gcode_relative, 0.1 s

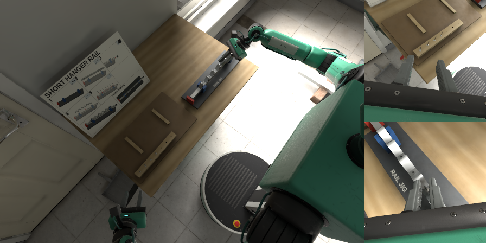R 562 -333 80, 34 61 -72, 87 -50 -1, 14. L 440 424 199, 49 -54 -68, -74 -67 0, 40. Base. Camera 297 324 1006, 22 -27 -94, -77 -63 0

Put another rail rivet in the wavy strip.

T1 G91 G1 X-0.2 Y0.1 Z9.9
